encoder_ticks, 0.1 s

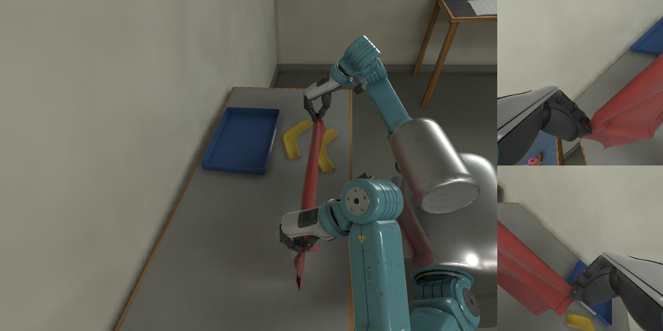R joints 150 47 -72 106 101 -111 61, 434 -215 396, 0 0 -100, 100 0 0, 0, tips 16 38 125, 22 50 126, 3 46 123. L joints 149 49 -71 106 101 -112 61, 431 227 396, 0 0 -100, -100 -1 0, 0, tips 16 -35 126, 22 -50 126, 7 -51 126. Torso joints 160. Base. Camera 403 530 962, 25 -65 -72, -97 -23 -12
3752,2586,1228,3249,3201,791,2745,0,16,38,125,22,50,126,3,46,123,3743,2604,1243,3256,3198,775,2737,0,16,-35,126,22,-50,126,7,-51,126,160,0,0,2048

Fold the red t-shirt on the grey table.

3763,2575,1234,3229,3206,777,2740,0,20,73,106,18,26,113,5,40,119,3756,2593,1249,3233,3203,760,2729,0,20,-75,106,18,-25,112,5,-39,119,160,0,0,2048
